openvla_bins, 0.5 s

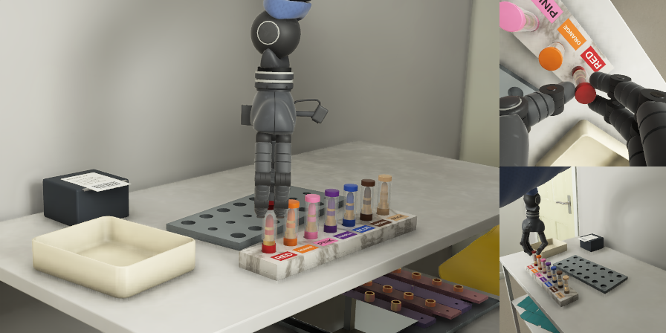R 32 56 1315, -3 99 14, 2 14 -99, 14, tips 0 -20 176, 15 17 178, -15 17 178. Camera 472, 2 -97 -24

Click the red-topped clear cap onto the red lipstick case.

128 140 131 128 128 128 0 128 130 127 128 126 126 128 125 126
